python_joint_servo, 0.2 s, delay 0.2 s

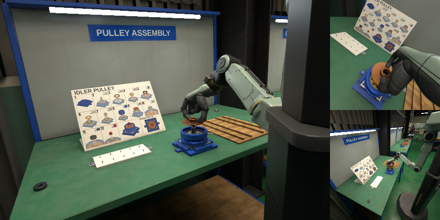R joints -23 -2 123 25 -88 -18, 423 269 106, -13 14 -98, 63 77 3, 17, tips 23 31 129, 23 81 131, 8 54 75, -13 51 67. Torso joints 736. Base. Camera -370 215 352, 95 20 -23, 19 -98 -7
arm.servo_j([-0.394, -0.041, 2.141, 0.444, -1.545, -0.311])
arm.gripper.move(0.017)
arm.move_thumb(0.023, 0.031, 0.129)
arm.move_index(0.023, 0.081, 0.131)
arm.move_middle(0.008, 0.054, 0.075)
arm.move_ring(-0.013, 0.051, 0.067)
torso.move(0.736)
base.move(0.000, 0.000, 0.000)

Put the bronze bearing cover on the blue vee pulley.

arm.servo_j([-0.388, -0.044, 2.106, 0.452, -1.528, -0.323])
arm.gripper.move(0.002)
arm.move_thumb(0.023, 0.036, 0.127)
arm.move_index(0.024, 0.073, 0.128)
arm.move_middle(0.008, 0.053, 0.076)
arm.move_ring(-0.013, 0.050, 0.068)
